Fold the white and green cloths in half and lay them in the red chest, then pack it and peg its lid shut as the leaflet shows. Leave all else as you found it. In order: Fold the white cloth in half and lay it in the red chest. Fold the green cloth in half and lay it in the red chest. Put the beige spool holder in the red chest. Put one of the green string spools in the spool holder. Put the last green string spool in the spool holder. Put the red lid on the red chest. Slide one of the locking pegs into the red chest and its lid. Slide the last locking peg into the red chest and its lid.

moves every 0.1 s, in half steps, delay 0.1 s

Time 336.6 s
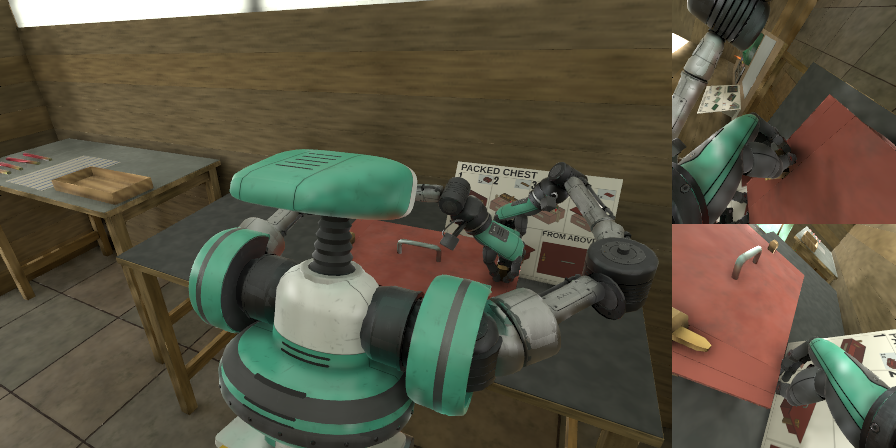C528 R601639474500600500418500558005t515537624i523559626m506556625r490540566l478539560e605600383 L579632431515596525414501550000t521459625i518441626m506455563r490458556l478459551e478592470

R500500503i502496499 L494498499t496493495i501513494m500501507r500501506l501501503
R503496508i502496499 L487496485t495510500i498497499m500500508l501502507
R506486508 L481490474t495512500i497494500m500500504r500501508l501502506
R505460506 L481472471t497512501i498492501m500500502r500501505
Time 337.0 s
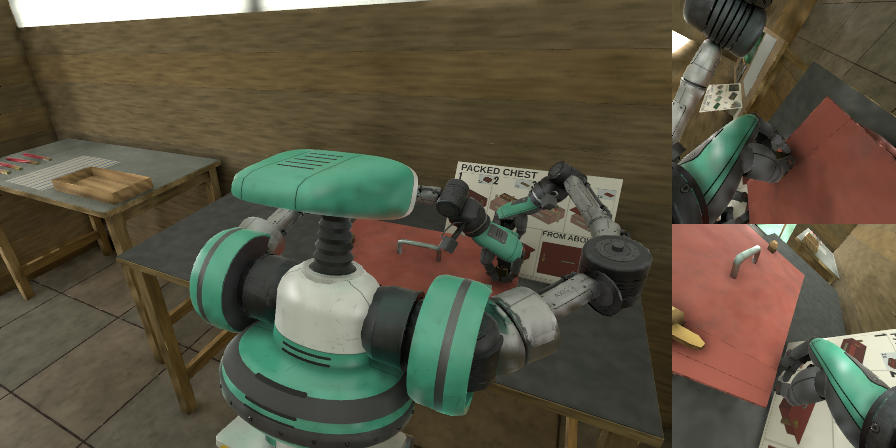C528 R601639475500600499417500556003t515537624i525555625m506556625r490540566l478539560e604601385 L578632429515595527413501549000t516463624i517443624m506456570r490459561l479460556e477591470

R500434503i499501500 L487452475t499506501i499495501m500500502l500500502
R498424501e487466512 L490438480t500501500l500500502e502466489
R500426500e486464511 L492436486m500500502r500500501l500500501e500464487
R500442500 L494448489m500500502
